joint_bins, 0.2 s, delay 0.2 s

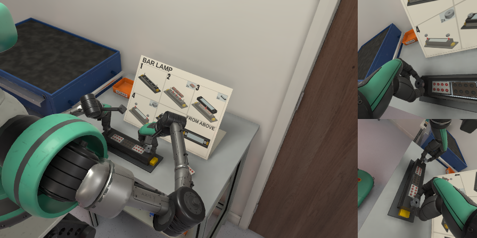R joints 33 41 -47 96 77 -66 -49, 427 -103 78, 0 0 -100, 13 99 0, 11, tips 15 29 124, 16 65 125, 7 45 63, -10 43 56, -22 42 51. L joints 11 12 -38 111 -18 -97 65, 426 97 83, 0 0 -100, -86 -51 0, 11, tips 15 -29 124, 16 -64 125, 6 -44 64, -11 -43 56, -22 -42 51. Torso joints 402. Base. Camera -199 -571 939, 65 36 -67, 52 -85 5

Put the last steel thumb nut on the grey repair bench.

128 128 128 129 128 128 129 0 128 128 128 128 128 128 128 128 128 128 128 128 128 128 128 128 128 128 128 128 128 128 0 128 128 128 128 128 128 128 128 128 128 128 128 128 128 128 128 128 128 128
